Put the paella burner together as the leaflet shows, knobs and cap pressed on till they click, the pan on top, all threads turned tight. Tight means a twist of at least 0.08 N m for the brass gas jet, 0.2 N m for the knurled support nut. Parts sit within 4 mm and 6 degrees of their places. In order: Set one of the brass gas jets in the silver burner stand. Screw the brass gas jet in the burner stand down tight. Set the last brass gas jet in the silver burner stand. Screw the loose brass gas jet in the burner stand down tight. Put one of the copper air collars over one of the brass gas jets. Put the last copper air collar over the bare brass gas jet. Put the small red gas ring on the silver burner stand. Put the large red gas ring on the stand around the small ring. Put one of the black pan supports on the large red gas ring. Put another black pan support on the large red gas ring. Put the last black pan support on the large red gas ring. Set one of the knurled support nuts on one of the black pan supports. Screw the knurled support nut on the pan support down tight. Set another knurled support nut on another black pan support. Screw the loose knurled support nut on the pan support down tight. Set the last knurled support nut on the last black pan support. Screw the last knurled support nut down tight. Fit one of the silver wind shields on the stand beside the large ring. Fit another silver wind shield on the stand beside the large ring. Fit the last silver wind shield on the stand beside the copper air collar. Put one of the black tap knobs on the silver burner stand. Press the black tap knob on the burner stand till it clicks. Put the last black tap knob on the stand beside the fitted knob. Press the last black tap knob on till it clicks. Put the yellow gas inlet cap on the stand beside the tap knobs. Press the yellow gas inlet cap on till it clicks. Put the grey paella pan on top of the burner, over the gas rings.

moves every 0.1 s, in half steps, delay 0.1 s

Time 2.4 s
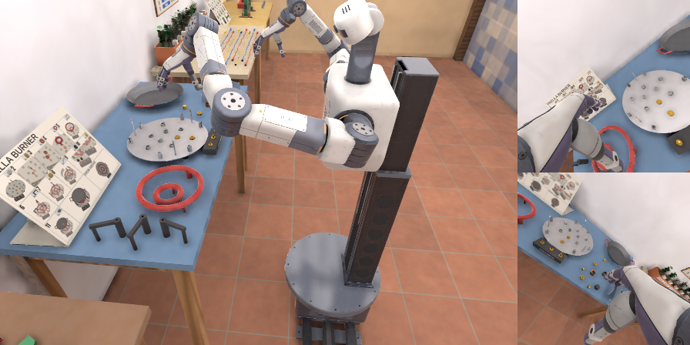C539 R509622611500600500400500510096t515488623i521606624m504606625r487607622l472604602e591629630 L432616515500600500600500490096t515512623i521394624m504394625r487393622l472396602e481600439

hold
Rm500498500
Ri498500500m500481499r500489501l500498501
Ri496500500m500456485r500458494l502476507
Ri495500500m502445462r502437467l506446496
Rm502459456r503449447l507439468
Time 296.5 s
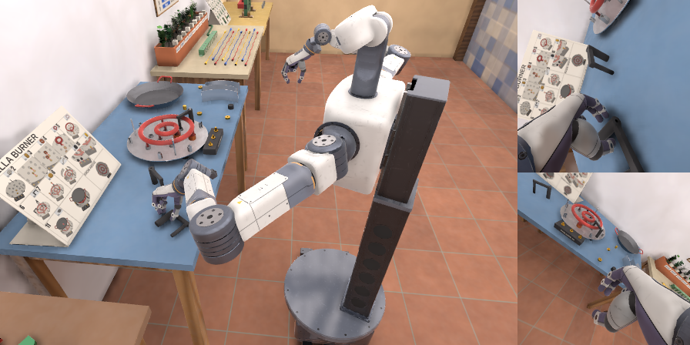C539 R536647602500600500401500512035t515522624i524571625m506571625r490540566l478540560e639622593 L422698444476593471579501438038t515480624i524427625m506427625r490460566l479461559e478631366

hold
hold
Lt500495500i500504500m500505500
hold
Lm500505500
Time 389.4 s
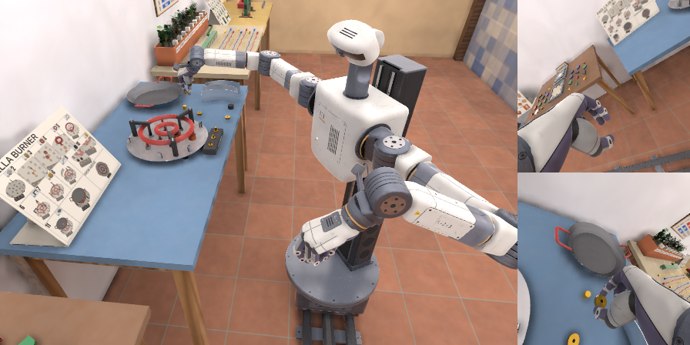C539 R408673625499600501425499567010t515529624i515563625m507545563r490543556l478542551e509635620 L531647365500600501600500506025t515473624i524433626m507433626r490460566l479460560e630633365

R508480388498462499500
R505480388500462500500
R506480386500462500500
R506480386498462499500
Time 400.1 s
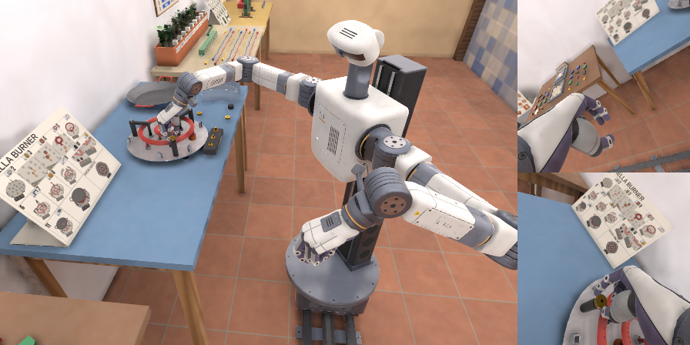C539 R412673526500600500409500458003t502534624i528557625m507545570r490542562l479541556e485634601 L531647365500600501600500506025t515473624i524433626m507433626r490460566l479460560e629633365

Rt509506499i495494498
Rt510506498i494494497
Rt511506498i494494497
Rt511507498i494493497
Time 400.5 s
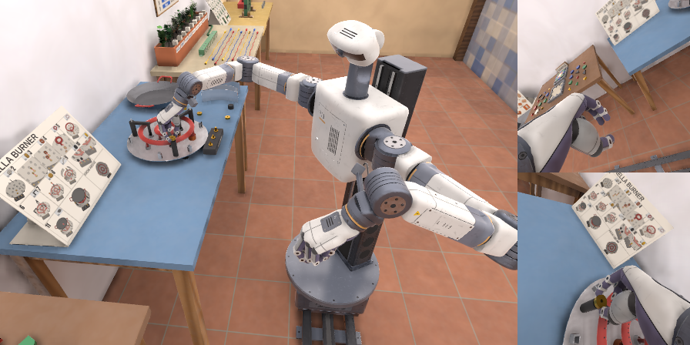C539 R412673526500600500409500458007t505531624i523560626m507545570r490542562l479541556e485634601 L531647364500600501600500506025t515473624i524433626m507433626r490460566l479460560e629633365

Rt512509498i495492497
Rt511510497i495492497
hold
Rt504500499i497500499
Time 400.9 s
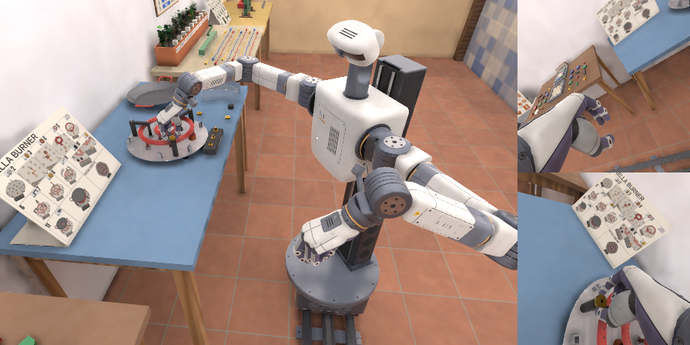C539 R412674526500600500409500458011t513528625i516563626m507545570r490542562l479541556e485634601 L531647365500600501600500506025t515473624i524433626m507433626r490460566l479460560e629633365

Rt502498500i499503500
Rt501496500i499504500
Rt497498500i503503500
Rt492500500i509500500
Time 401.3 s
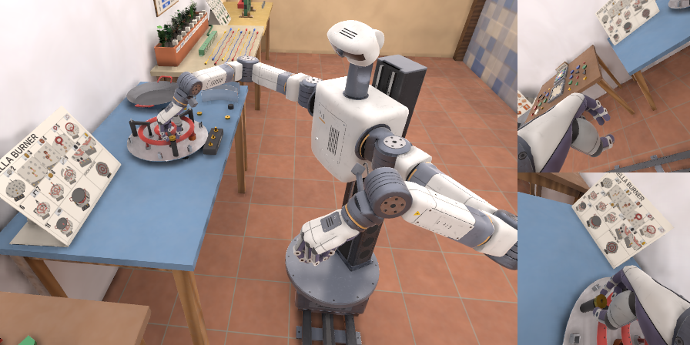C539 R412674526500600500409500458016t514525624i516566625m507545570r490542562l479541556e485634601 L531647365500600501600500506025t515473624i524433626m507433626r490460566l479460560e629633365

Rt487504500i513496500
Rt487507500i512493500
Rt493508499i506493499
Rt501509499i499492498
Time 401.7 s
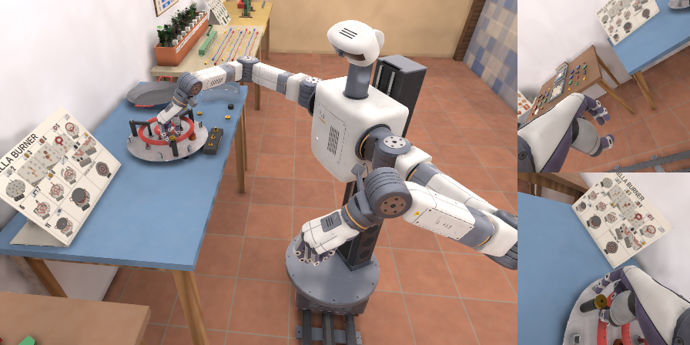C539 R412674526500600500409500458007t500531624i530560625m507545570r490542562l479541556e485634601 L531647365500600501600500506025t515473624i524433626m507433626r490460566l479460560e629633365

Rt507510499i495490498
Rt508510499i494490498
Rt509506500i496493499
Rt509506499i496494497
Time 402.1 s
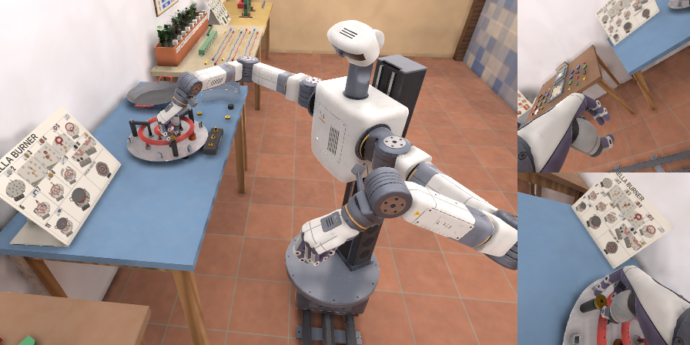C539 R412673526500600500409500458003t502533624i527557626m507545570r490542562l479541556e485634601 L531647364500600501600500506025t515473624i524433626m507433626r490460566l479460560e629633365

Rt510506499i495494497
R500502500t510506498i494494497
Rt511507498i494494497
Rt511508498i494493497
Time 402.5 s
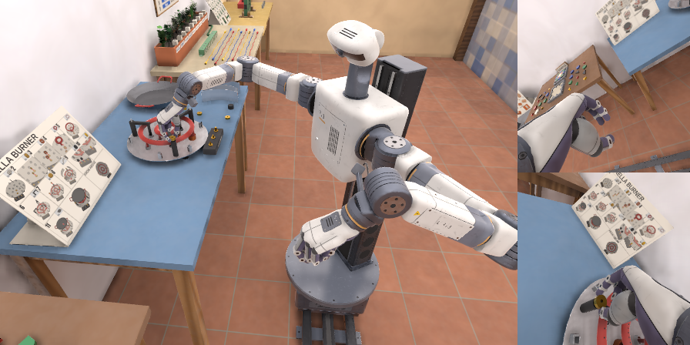C539 R412673526500600500409500458008t507530624i522561626m507545570r490542562l479541556e485634601 L531647364500600501600500506025t515473624i524433626m507433626r490460566l479460560e629633365

Rt512509498i495492497
Ri496491497
hold
Rt503499499i498502500
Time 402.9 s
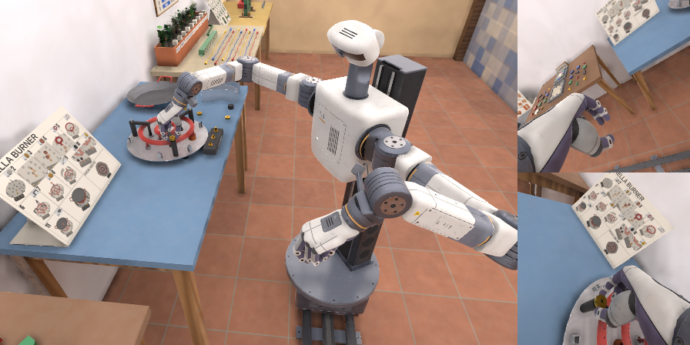C539 R412674526500600500409500458011t514528625i516563625m507545570r490542562l479541556e485635601 L531647364500600501600500506025t515473624i524433626m507433626r490460566l479460560e629633365

Rt502496499i500505500
Rt499497499i501504500
Rt494499500i506502500
Rt488503500i511497500
